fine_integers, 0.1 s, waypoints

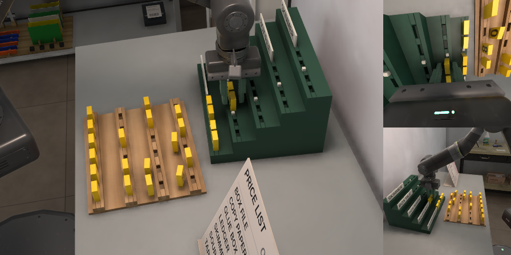R 576 -328 96, 0 0 -100, -87 49 0, 26. Base. Camera 49 -1020 901, 36 60 -72, 82 -57 -6
57562,-32814,9649,15782,-27137,-53,2583,0,0,0

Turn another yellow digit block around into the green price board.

57293,-32706,11350,15896,-27021,-19,2583,0,1,0
